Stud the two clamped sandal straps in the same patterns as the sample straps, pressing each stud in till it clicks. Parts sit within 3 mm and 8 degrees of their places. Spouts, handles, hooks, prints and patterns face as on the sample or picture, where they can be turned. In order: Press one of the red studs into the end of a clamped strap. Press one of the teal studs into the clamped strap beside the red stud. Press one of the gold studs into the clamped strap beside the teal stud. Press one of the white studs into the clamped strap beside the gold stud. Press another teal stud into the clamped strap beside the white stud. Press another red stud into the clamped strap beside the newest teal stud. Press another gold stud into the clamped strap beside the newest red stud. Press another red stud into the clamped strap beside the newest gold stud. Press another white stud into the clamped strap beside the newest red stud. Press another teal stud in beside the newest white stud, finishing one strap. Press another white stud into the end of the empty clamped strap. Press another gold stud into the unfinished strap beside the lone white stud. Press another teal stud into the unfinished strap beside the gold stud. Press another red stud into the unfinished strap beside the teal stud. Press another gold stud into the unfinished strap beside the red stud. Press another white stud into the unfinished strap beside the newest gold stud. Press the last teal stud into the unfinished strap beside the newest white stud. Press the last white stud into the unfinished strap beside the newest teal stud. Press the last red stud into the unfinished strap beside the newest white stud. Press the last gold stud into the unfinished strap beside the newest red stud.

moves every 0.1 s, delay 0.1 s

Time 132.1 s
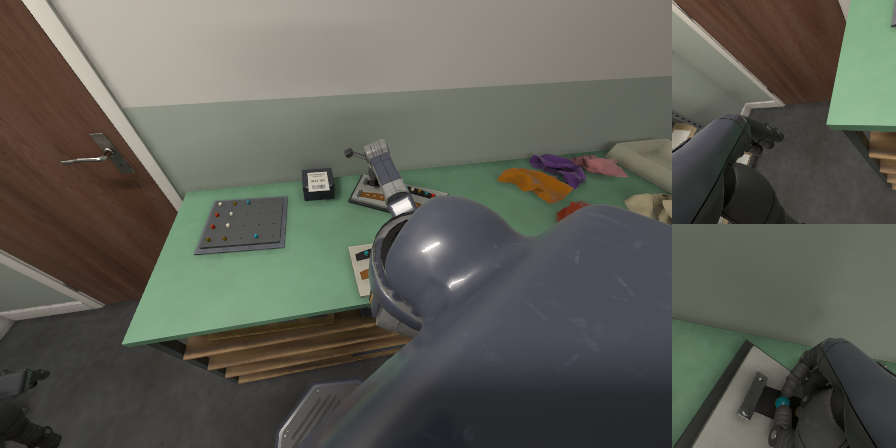C549 R539644438501600503536497593002t517534605i518558607m507545563r490543556l478542551e548605337 L386613256501600501576500435096t515512623i521394624m504394625r487393622l472396602e402607177 E450548

hold
R501526499
hold
R501525499t503517492i504483491
R501518499t501506498i501493498
R501510499t500499500i500500501
R501503499t500497500i500502500
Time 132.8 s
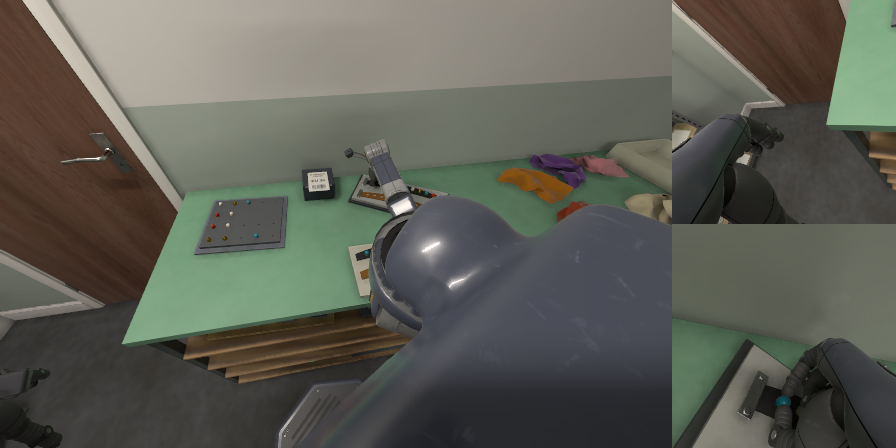C549 R539645436500600501537499593003t517534605i518558607m507545563r490543556l478542551e548605335 L386613256500600500576500435096t515512623i521394624m504394625r487393622l472396602e402607175 E450548

R500494499
R500485499
R500477498
R497468496500497500500t500501501i499502500m500499505r500498503l500498503
R492461494500493500500t501500501m500498507r500499503l500499503
